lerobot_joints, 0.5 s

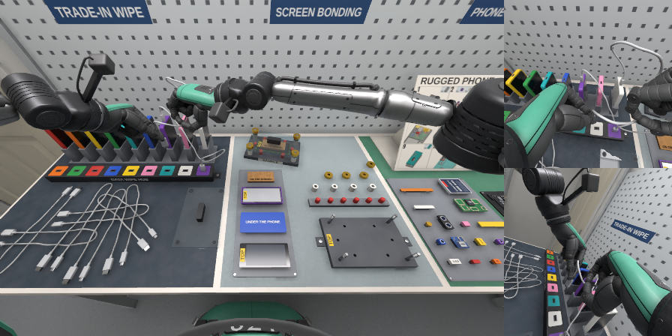R joints 94 24 -93 94 93 -17 5, 498 173 223, 8 54 -84, 39 75 52, 0, tips 18 39 107, 19 51 108, 7 45 63, -10 43 56, -22 41 51. L joints 127 81 -125 123 68 -47 89, 502 244 187, 16 -53 -83, -91 -41 9, 0, tips 15 -41 126, 17 -52 126, 7 -45 64, -10 -43 56, -22 -42 51. Torso joints 284. Base. Head 0 43. Camera 118 0 487, 67 0 -74, 0 -100 0
{"right_j1.pos": 94.0, "right_j2.pos": 24.0, "right_j3.pos": -93.1, "right_j4.pos": 93.7, "right_j5.pos": 92.7, "right_j6.pos": -17.4, "right_j7.pos": 5.2, "right_grip.pos": 0, "right_thumb_x.pos": 18.1, "right_thumb_y.pos": 38.6, "right_thumb_z.pos": 107.2, "right_index_x.pos": 19.2, "right_index_y.pos": 51.1, "right_index_z.pos": 108.1, "right_middle_x.pos": 6.7, "right_middle_y.pos": 45.4, "right_middle_z.pos": 63.0, "right_ring_x.pos": -10.3, "right_ring_y.pos": 42.8, "right_ring_z.pos": 56.4, "right_little_x.pos": -22.1, "right_little_y.pos": 41.4, "right_little_z.pos": 51.1, "left_j1.pos": 127.1, "left_j2.pos": 80.5, "left_j3.pos": -124.8, "left_j4.pos": 122.9, "left_j5.pos": 68.0, "left_j6.pos": -46.8, "left_j7.pos": 88.7, "left_grip.pos": 0, "left_thumb_x.pos": 15.4, "left_thumb_y.pos": -40.8, "left_thumb_z.pos": 125.8, "left_index_x.pos": 16.5, "left_index_y.pos": -51.7, "left_index_z.pos": 125.7, "left_middle_x.pos": 6.8, "left_middle_y.pos": -44.7, "left_middle_z.pos": 63.5, "left_ring_x.pos": -10.0, "left_ring_y.pos": -43.3, "left_ring_z.pos": 56.4, "left_little_x.pos": -22.1, "left_little_y.pos": -42.0, "left_little_z.pos": 51.0, "t1.pos": 284.2, "forward.pos": 0.0, "left.pos": 0.0, "turn_left.pos": 0.0, "pan.pos": 0.0, "tilt.pos": 43.3}

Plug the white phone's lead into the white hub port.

{"right_j1.pos": 84.6, "right_j2.pos": 24.5, "right_j3.pos": -96.4, "right_j4.pos": 93.4, "right_j5.pos": 66.5, "right_j6.pos": -12.5, "right_j7.pos": 26.0, "right_grip.pos": 1, "right_thumb_x.pos": 18.2, "right_thumb_y.pos": 45.8, "right_thumb_z.pos": 103.0, "right_index_x.pos": 20.4, "right_index_y.pos": 44.5, "right_index_z.pos": 104.1, "right_middle_x.pos": 6.7, "right_middle_y.pos": 45.4, "right_middle_z.pos": 63.0, "right_ring_x.pos": -10.4, "right_ring_y.pos": 43.0, "right_ring_z.pos": 56.2, "right_little_x.pos": -21.8, "right_little_y.pos": 41.4, "right_little_z.pos": 51.0, "left_j1.pos": 111.9, "left_j2.pos": 75.4, "left_j3.pos": -120.9, "left_j4.pos": 107.5, "left_j5.pos": 96.7, "left_j6.pos": -32.9, "left_j7.pos": 46.5, "left_grip.pos": 0, "left_thumb_x.pos": 15.8, "left_thumb_y.pos": -56.8, "left_thumb_z.pos": 119.8, "left_index_x.pos": 19.3, "left_index_y.pos": -36.2, "left_index_z.pos": 120.2, "left_middle_x.pos": 6.8, "left_middle_y.pos": -44.7, "left_middle_z.pos": 62.6, "left_ring_x.pos": -10.1, "left_ring_y.pos": -42.8, "left_ring_z.pos": 56.6, "left_little_x.pos": -21.0, "left_little_y.pos": -41.8, "left_little_z.pos": 51.3, "t1.pos": 284.8, "forward.pos": 0.0, "left.pos": 0.1, "turn_left.pos": 0.0, "pan.pos": 0.0, "tilt.pos": 43.3}
